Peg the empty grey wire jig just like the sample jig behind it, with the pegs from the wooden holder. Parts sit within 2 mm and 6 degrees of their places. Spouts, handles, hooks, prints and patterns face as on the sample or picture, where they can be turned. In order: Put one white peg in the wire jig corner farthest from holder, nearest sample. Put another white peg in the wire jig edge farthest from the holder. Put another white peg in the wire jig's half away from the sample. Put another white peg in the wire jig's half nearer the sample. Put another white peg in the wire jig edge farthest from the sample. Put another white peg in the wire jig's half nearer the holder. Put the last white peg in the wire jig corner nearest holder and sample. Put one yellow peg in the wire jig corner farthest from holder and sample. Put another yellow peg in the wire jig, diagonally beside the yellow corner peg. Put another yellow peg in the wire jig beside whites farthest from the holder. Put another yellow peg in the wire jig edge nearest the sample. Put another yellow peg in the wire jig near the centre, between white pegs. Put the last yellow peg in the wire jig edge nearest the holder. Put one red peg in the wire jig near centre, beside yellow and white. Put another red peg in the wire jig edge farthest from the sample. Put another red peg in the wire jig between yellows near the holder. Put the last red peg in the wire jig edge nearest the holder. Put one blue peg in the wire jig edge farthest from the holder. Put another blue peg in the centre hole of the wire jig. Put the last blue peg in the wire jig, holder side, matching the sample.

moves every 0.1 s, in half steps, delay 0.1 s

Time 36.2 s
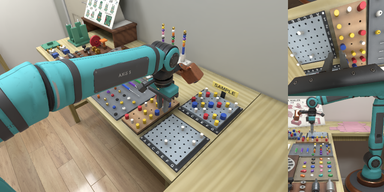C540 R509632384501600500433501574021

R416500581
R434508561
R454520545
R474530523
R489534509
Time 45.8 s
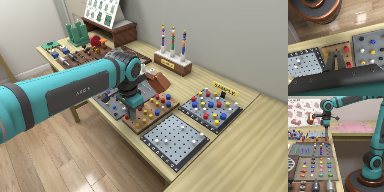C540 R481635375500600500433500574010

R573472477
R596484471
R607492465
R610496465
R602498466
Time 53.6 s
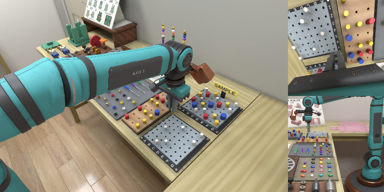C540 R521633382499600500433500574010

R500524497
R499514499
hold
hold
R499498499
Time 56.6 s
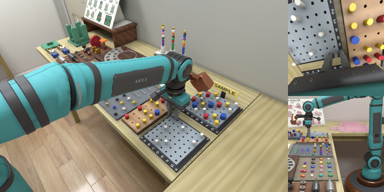C540 R522642381500600500433500574024

R499470499501500499500
R497462500
R490460507
R481464518
R465472539
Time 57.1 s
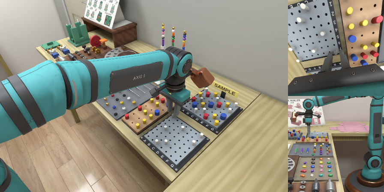C540 R521636381500600500433500574024

R449480556
R434488573
R426494579
R426498579
R432500573
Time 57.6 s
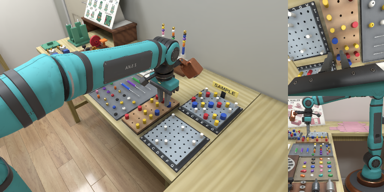C540 R511633393501600500433501574024

R446508557
R461516540501500501500
R478526521
R491534510
R499534501
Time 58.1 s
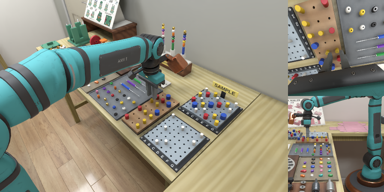C540 R500635405500600500433500574024

R500530497
R500520497
R500512497
hold
R500502497
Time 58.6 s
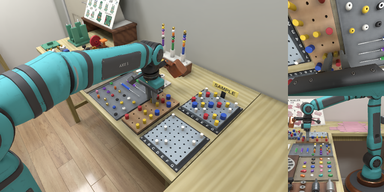C540 R500641405500600500433500574024

hold
hold
hold
R499498499500500500476
hold
hold
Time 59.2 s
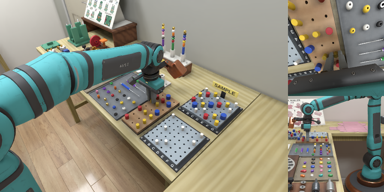C540 R500642405500600500433500574013

hold
R499494499
R499488499
R499476499
R499464499
R501456490
R505454477
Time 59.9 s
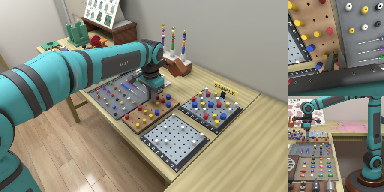C540 R500639405500600500433500574013

R512458451
R520466424
R527476395
R532488375
R533494365
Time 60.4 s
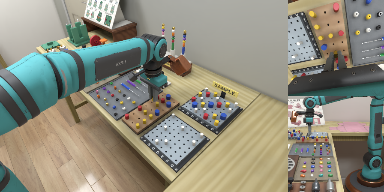C540 R503631395500600500433500574013

R534498361
R536498359
R537498361
R537498361
R537498361
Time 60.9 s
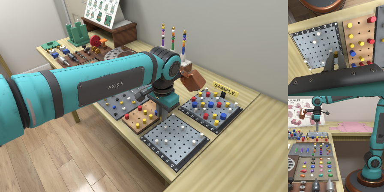C540 R510631369500600501433499574013

R534498364
R532498372
R527504392
R521512420
R513524447
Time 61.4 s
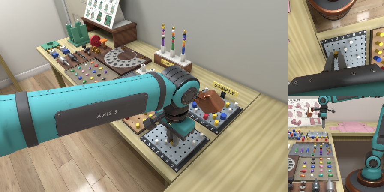C540 R517631341500600501433499574013

R506530473
R501530490
R500524497
R499516499
hold
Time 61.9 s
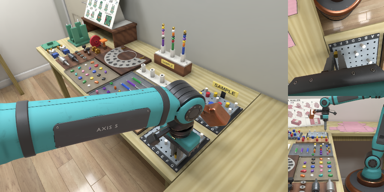C540 R519637333500600500433500574013

hold
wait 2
R500502500
R500504500
R499508499
R497508500
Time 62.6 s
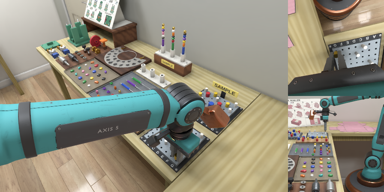C540 R520638333500600500433500574013

R497510500
R497512500
R499514499
R499512499
hold
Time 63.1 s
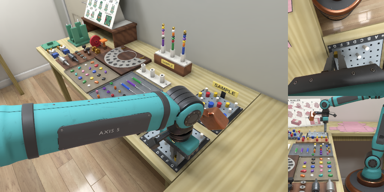C540 R519641333500600500433500574013

hold
hold
R499500499500500500511
hold
hold
hold
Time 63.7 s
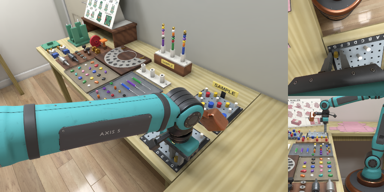C540 R519642333500600500433500574023

R499494499
R499484499
R499472499
R499462499
R493460505
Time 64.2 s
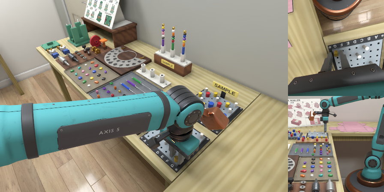C540 R519639333500600500433500574024

R484462515
R466468534
R447476555
R430486574
R416492586
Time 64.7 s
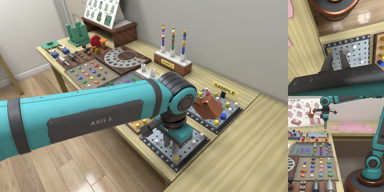C540 R515633337500600500433500574024

R408496595
R404498599
R407498596
R412500591
R426504576
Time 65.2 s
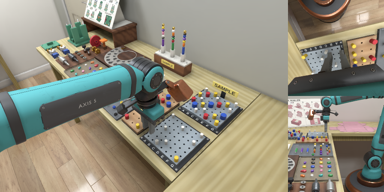C540 R495632359501600499433501574024

R443514556
R465524536
R481532518
R492534506
R497532500
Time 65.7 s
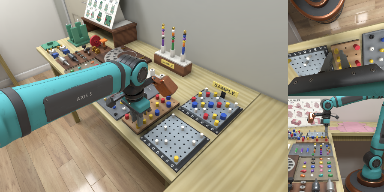C540 R486637369500600500433500574024

R499526499
R499520499
hold
R499504499
hold
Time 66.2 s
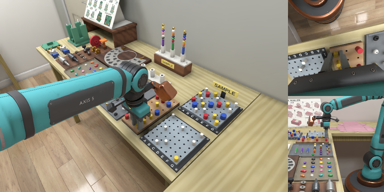C540 R486642369500600500433500574024

hold
R499498499500500500477
hold
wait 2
R499494499
R499488499
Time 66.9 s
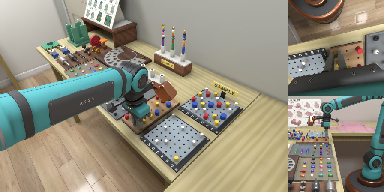C540 R486642369500600500433500574013

R499478499
R500466500
R505458494
R515454487
R531458472
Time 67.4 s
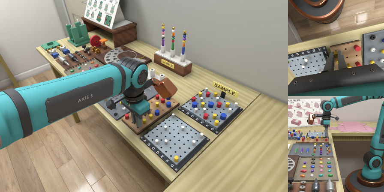C540 R486637369500600500433500574013

R550466457
R568478440
R580488430
R589494424
R593498422
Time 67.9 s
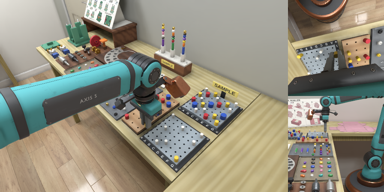C540 R497631360499600500433499574013

R591498424
R586498427
R572504439
R554514452
R534524469
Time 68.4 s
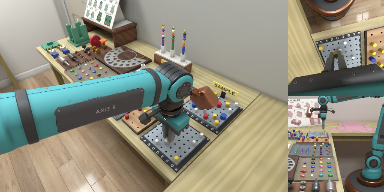C540 R515631344499600501433499574013

R515530484
R505530494
R499526499
R499516499
hold
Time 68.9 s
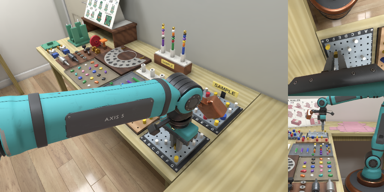C540 R520637341500600500433500574013

hold
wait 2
R500502500
R500504500
R499508499
R499508499
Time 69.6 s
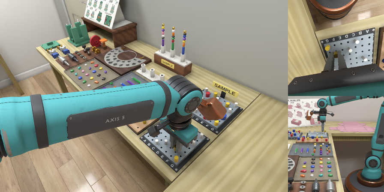C540 R520638341500600500433500574013

R499510499
R497512500
R499514499
R499512499
R499506499
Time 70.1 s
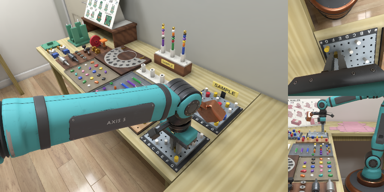C540 R520641341500600500433500574013

hold
hold
R499500499500500500511
hold
hold
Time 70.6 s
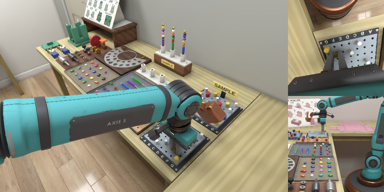C540 R520642341500600500433500574023

hold
R499494499
R499484499
R499472499
R499462501
R495460506
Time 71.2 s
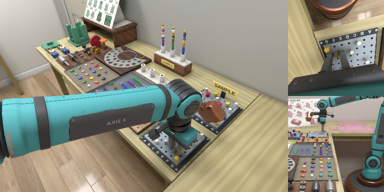C540 R520640341500600500433500574024

R487462515
R473468530
R457476550
R442486569
R430492583
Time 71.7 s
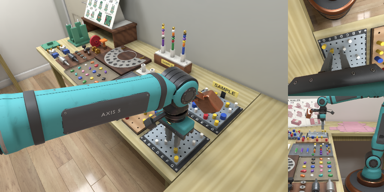C540 R516633345500600500433500574024

R423496590
R421498593
R425498591
R430500585
R441504571
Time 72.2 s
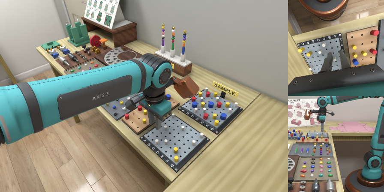C540 R503632361500600499433501574024

R454514553
R469522534
R484532518
R493534505
R499534499
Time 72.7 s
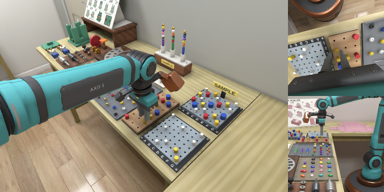C540 R493636374500600500433500574024

R500526497
R499518499
R499510499
hold
hold
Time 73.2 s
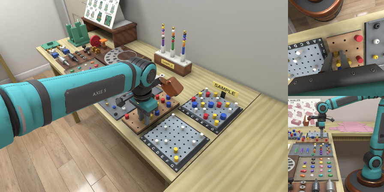C540 R492642375500600500433500574024

hold
R499498499500500500477
hold
hold
hold
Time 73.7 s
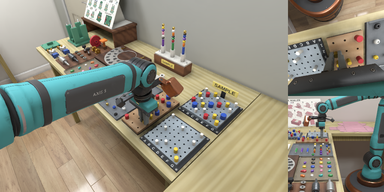C540 R492642374500600500433500574013

hold
R500492500
R500484500
R499470499
R501460499
R512454492
R528454487
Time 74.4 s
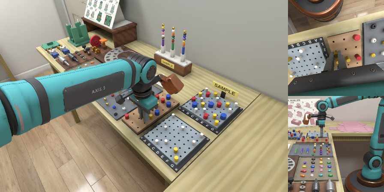C540 R493637375500600500433500574013

R553462475
R578472465
R600484456
R614492450
R621496448
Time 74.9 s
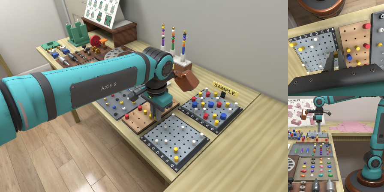C540 R507631369499600500433499574013

R622498447
R615498451
R603500453
R581508463
R558518472
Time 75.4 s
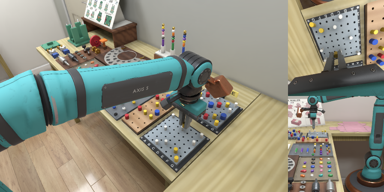C540 R531631359499600500433499574013

R532528486
R514530494
R501528499
R499520499
hold
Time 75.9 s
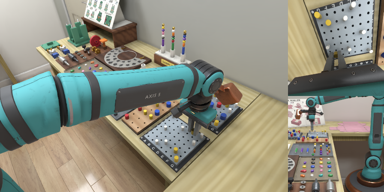C540 R537637356500600500433500574013

R499504499
hold
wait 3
R499500499
R499502499
R499506499
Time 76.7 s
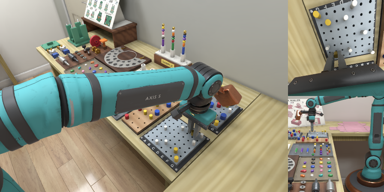C540 R537638356500600500433500574013

R497508500
R497510500
R497512500
R499512499
R499512499
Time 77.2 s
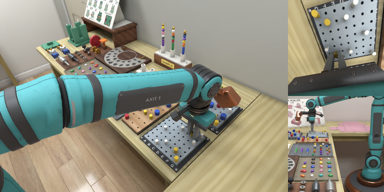C540 R537640356500600500433500574013

hold
hold
hold
R499500499500500500511
hold
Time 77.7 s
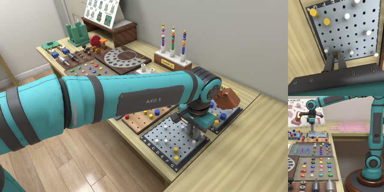C540 R537642356500600500433500574013

hold
hold
R499492499
R500484500
R500472500
R499464499
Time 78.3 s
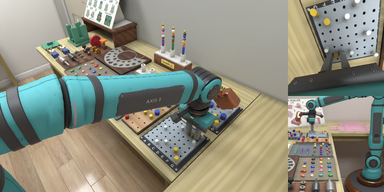C540 R537641356500600500433500574024

R493460505
R486462515
R476468532
R461476551
R447484570
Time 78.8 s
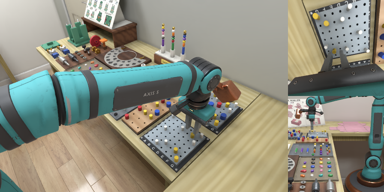C540 R536635357500600500433500574024

R437490583
R432496592
R431498596
R429498595
R429498595
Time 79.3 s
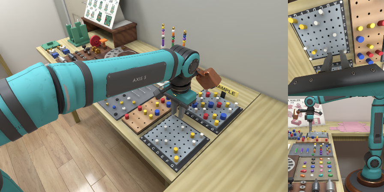C540 R523632375500600499433500574024

R432498592
R436498588
R446504573
R458512554
R473524532
